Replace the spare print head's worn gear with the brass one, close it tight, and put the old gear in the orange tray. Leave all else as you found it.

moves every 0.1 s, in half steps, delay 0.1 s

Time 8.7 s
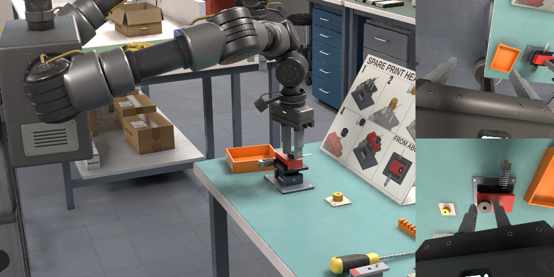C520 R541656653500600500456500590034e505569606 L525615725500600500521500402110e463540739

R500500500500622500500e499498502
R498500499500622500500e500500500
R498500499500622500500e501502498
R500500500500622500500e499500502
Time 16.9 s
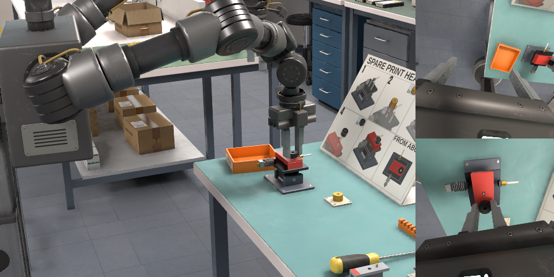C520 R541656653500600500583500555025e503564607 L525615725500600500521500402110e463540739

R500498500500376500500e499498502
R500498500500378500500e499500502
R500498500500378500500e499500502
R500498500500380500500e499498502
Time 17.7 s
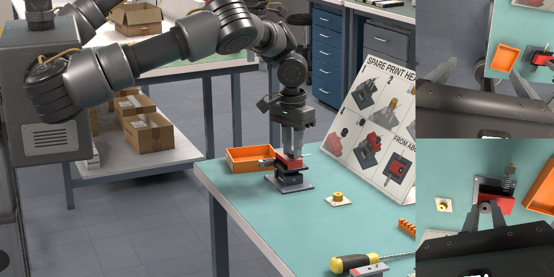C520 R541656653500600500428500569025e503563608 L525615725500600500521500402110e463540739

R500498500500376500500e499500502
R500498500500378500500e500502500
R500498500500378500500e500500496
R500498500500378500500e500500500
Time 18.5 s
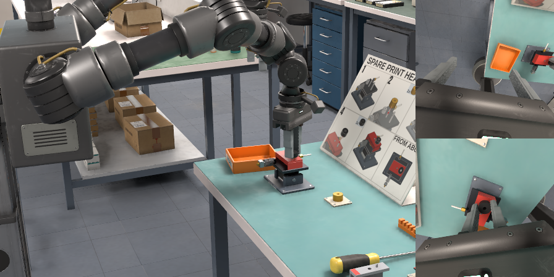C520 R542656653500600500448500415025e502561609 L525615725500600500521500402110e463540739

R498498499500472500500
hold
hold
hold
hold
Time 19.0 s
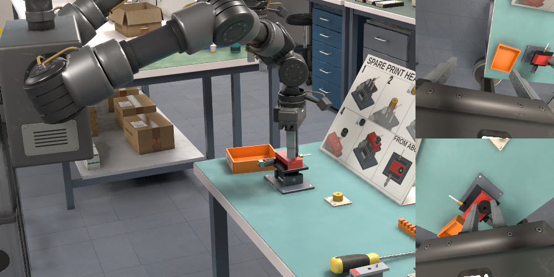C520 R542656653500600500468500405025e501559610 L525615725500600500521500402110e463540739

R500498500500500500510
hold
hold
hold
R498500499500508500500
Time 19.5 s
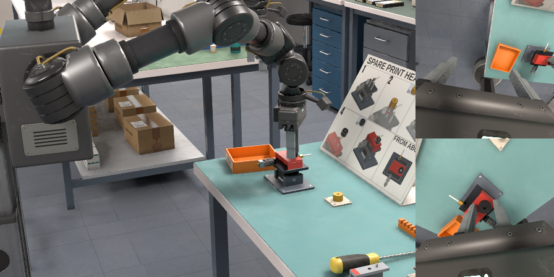C520 R542655653500600500468500405035e501559610 L525615725500600500521500402110e463540739

R498500499500550500500
R500500500500596500500
R500500500500618500500
R500500500500622500500
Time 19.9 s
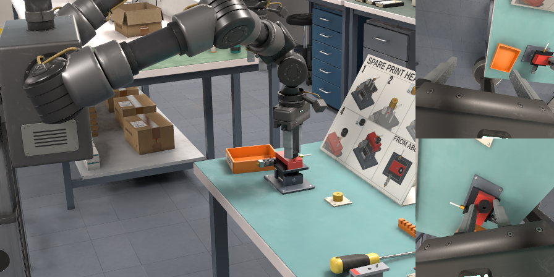C520 R541655653500600500438500422035e502561609 L525615725500600500521500402110e463540739

R500502500500624500500
R500500500500624500500
R500500500500624500500
R500500500500622500500e506520496
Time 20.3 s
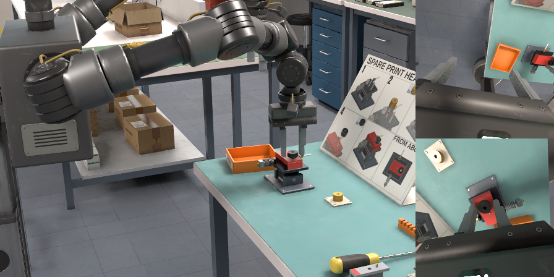C520 R541655653500600500400500500035e505567607 L525615725500600500521500402110e463540739

R500500500500622500500e501502498
R498500499498622499500e499498497
R498500499498624499500e499498497
R500500500500624500500e500502500
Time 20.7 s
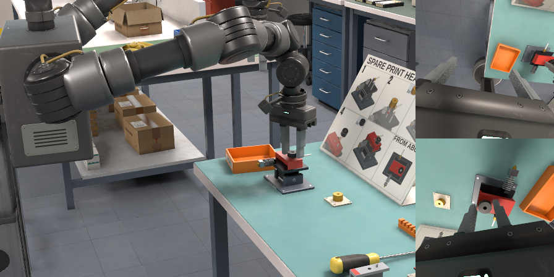C520 R542655653500600500437500578035e505569606 L525615725500600500521500402110e463540739

R500500500500624500500e500500500
R500500500500622500500e499498502
R500500500500624500500e500498500
R500500500500624500500e501504498
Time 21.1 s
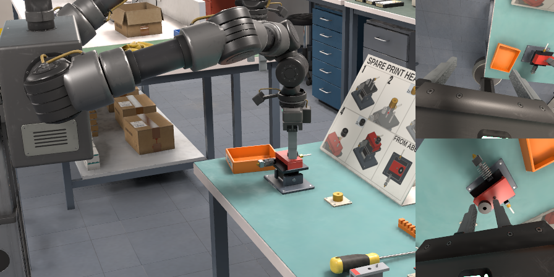C520 R542656653500600500521500598035e505569606 L525615725500600500521500402110e463540739

R498500499500624500500e501502498
R498500499500622500500e499498502
R500498500500624500500e499498502
R500500500500624500500e499500502
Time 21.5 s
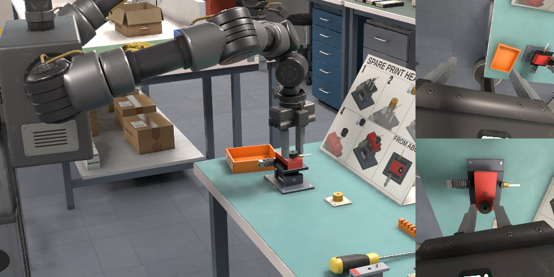C520 R541656653500600500590500544035e505569606 L525615725500600500521500402110e463540739

R500500500500622500500e500500500
R500500500500614500465e499498502
R500500500500574500500
hold
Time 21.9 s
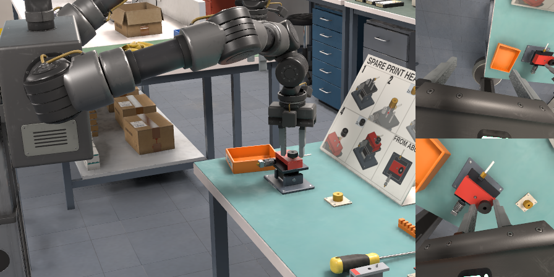C520 R542656653500600500592500460035e505569606 L525615725500600500521500402110e463540739

hold
R498500499500500500500
hold
R498500499500492500500
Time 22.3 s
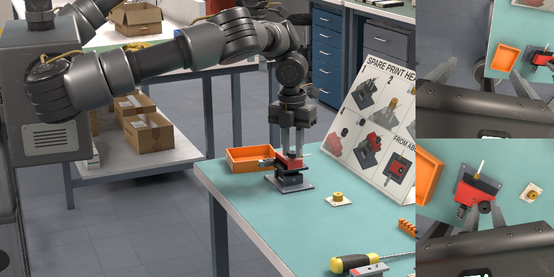C520 R542656653500600500585500448025e505570606 L525615725500600500521500402110e463540739

R500500500500450500500
R500500500500404500500e492476508
R500500500500380500500
R500500500500376500500
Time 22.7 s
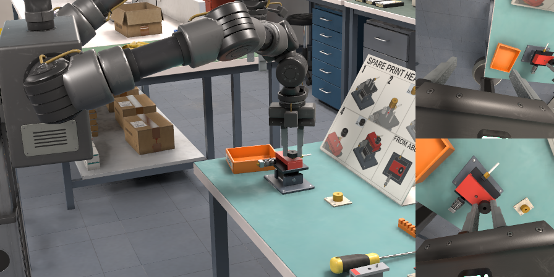C520 R542656653500600500600500491025e505567607 L525615725500600500521500402110e463540739

R500500500500376500500e495484502
R500500500500378500500e498494499
R500500500500380500500e500500500
R500500500500376500500e499500502
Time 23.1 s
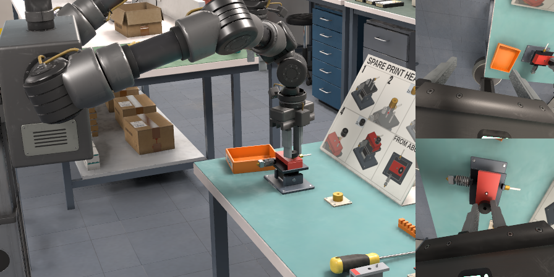C520 R541656653500600500569500572025e503564608 L525615725500600500521500402110e463540739

R500498500500376500500e499498502
R500498500500378500500e499498502
R500498500500376500500e500498500
R500498500500376500500e499500502
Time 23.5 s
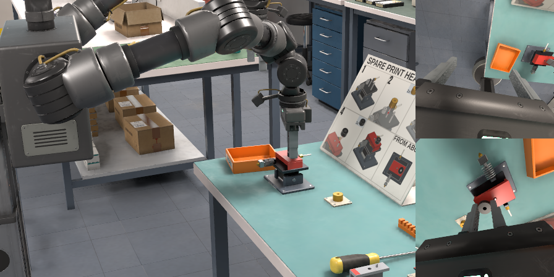C520 R541656653500600500487500599025e503563608 L525615725500600500521500402110e463540739

R500498500500376500500e500500500
R500498500500378500500e500502500
R500498500500376500500e501502498
R500498500500376500500
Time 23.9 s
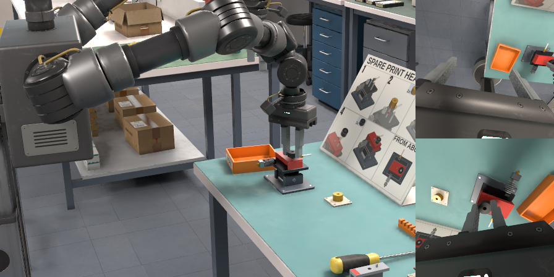C520 R541656653500600500415500552025e503563608 L525615725500600500521500402110e463540739

R500498500500376500500e498494499
R500498500500378500500e501500498
R500498500500378500500e501502498
R500498500500376500500
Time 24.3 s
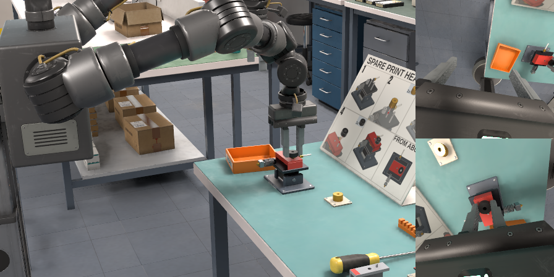C520 R542655653500600500406500465025e503563608 L525615725500600500521500402110e463540739

R500498500500378500500
R500498500500384500500
R500498500500428500500
R500498500500474500500
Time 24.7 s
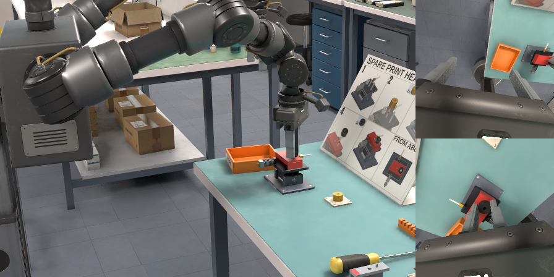C520 R542655653500600500463500407025e501560610 L525615725500600500521500402110e463540739

hold
hold
R500498500500500500500
R498498499500500500510
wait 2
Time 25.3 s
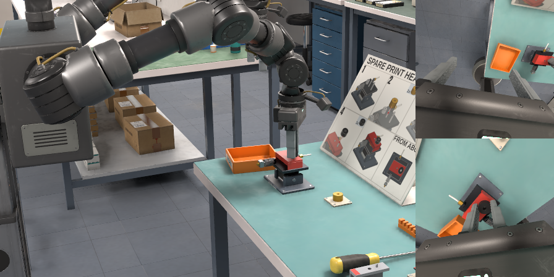C520 R542655653500600500468500405025e501559610 L525615725500600500521500402110e463540739

hold
R500500500500526500500
R500502500500574500500
R500502500500610500500
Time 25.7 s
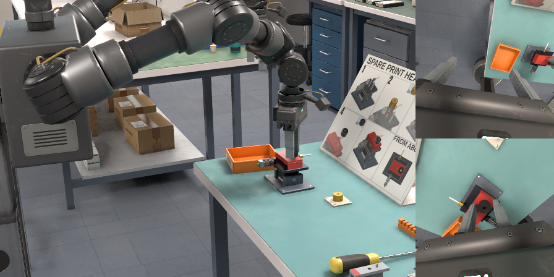C520 R541655653500600500455500411035e501559610 L525615725500600500521500402110e463540739

R500500500500620500500
R500500500500622500500
R498500499500622500500
R500500500500624500500
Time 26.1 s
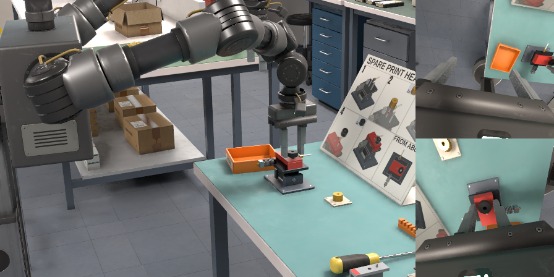C520 R541655653500600500403500478035e504564607 L525615725500600500521500402110e463540739

R500500500500622500500
R500502500500622500500e505516498
R500500500500624500500e502506501
R500500500500622500500e499496502
